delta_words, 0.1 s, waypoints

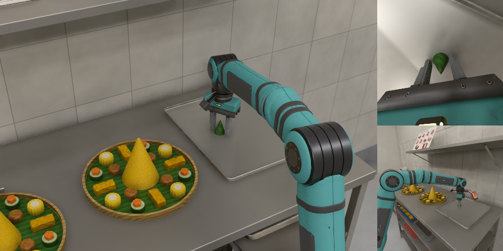R 118 1004 1377, 0 100 0, -88 0 48, 40. Base. Camera 1023, 1 58 81, 100 -2 0

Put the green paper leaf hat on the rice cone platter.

R up 1 tipaway 0 close 6 B500499500
